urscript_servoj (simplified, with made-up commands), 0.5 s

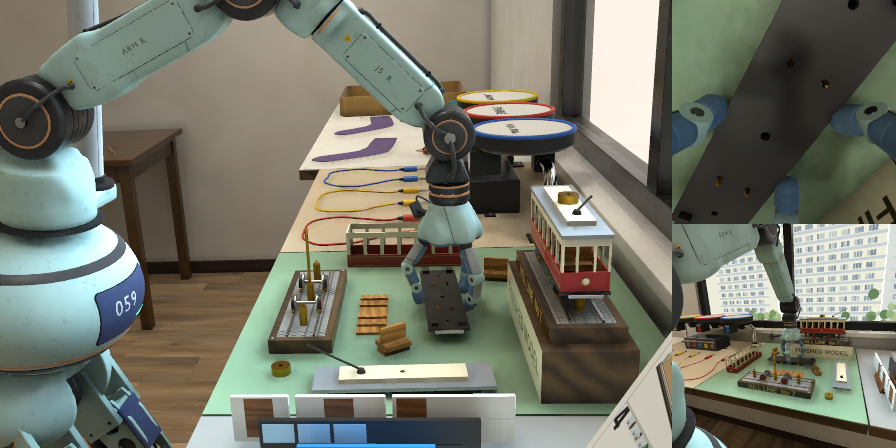R joints -6 50 79 -1 44 -3, 577 69 26, 1 0 -100, 98 17 1, 68, tips 0 -48 147, 33 22 146, -33 21 145. Torso joints 282. Base. Camera 654 -997 478, -22 93 -30, 98 21 -6
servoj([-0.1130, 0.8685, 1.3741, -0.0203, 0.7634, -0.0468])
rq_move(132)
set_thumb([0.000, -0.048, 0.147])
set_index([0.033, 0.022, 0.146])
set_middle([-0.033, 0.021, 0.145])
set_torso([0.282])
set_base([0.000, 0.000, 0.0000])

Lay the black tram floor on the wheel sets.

servoj([-0.1142, 0.7170, 1.4287, -0.0188, 0.8604, -0.0481])
rq_move(159)
set_thumb([0.000, -0.036, 0.145])
set_index([0.030, 0.014, 0.145])
set_middle([-0.029, 0.013, 0.145])
